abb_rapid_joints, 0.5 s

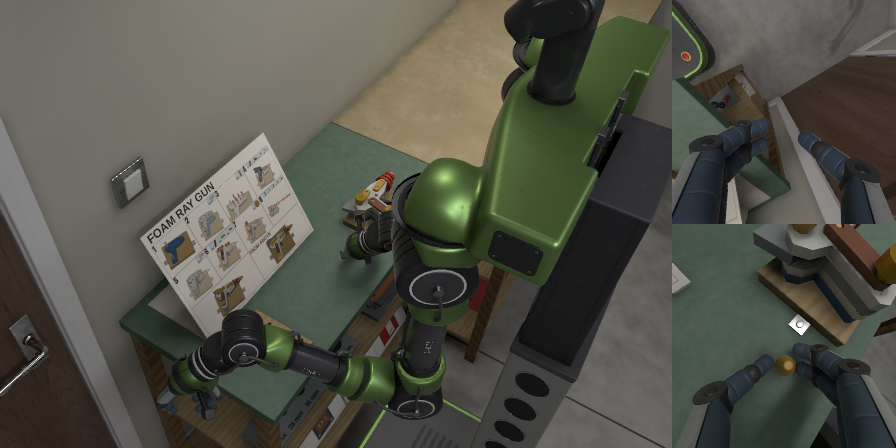R joints -35 -22 122 -21 -65 159, 380 -147 21, 25 -50 -83, -70 -69 20, 21, tips 0 -20 146, 12 18 147, -12 19 147. L joints 32 -8 131 -14 -71 -156, 420 459 136, 23 11 -97, 55 80 22, 30, tips 0 24 146, 12 -24 146, -12 -23 146. Torso joints 668. Base. Camera -106 829 1281, 34 -59 -73, -85 -53 3
T_ROB_R: MoveAbsJ [-35.3,-22.3,122.2,-20.9,-65.3,158.9], vmax, fine, tool0;
T_ROB_R: g_MoveTo 20.9;
T_ROB_R: Set_thumb [0.0,-19.7,145.7];
T_ROB_R: Set_index [11.5,17.8,146.8];
T_ROB_R: Set_middle [-11.5,18.7,146.6];
T_ROB_L: MoveAbsJ [32.1,-8.1,130.7,-13.9,-70.9,-156.4], vmax, fine, tool0;
T_ROB_L: g_MoveTo 30.4;
T_ROB_L: Set_thumb [0.0,24.2,145.7];
T_ROB_L: Set_index [11.5,-23.6,146.4];
T_ROB_L: Set_middle [-11.5,-22.9,146.5];
Set_torso [668.3];
Set_base [0.0,0.0,0.0];

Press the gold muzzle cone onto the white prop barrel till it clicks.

T_ROB_R: MoveAbsJ [-35.2,-22.3,122.1,-20.8,-65.3,158.8], vmax, fine, tool0;
T_ROB_R: g_MoveTo 0.0;
T_ROB_R: Set_thumb [0.0,-10.1,142.7];
T_ROB_R: Set_index [11.5,9.2,144.6];
T_ROB_R: Set_middle [-11.5,10.2,144.1];
T_ROB_L: MoveAbsJ [32.1,-8.1,130.8,-13.9,-71.0,-156.4], vmax, fine, tool0;
T_ROB_L: g_MoveTo 30.5;
T_ROB_L: Set_index [11.5,-24.5,146.9];
T_ROB_L: Set_middle [-11.5,-22.7,146.1];
Set_base [-0.1,0.1,0.0];
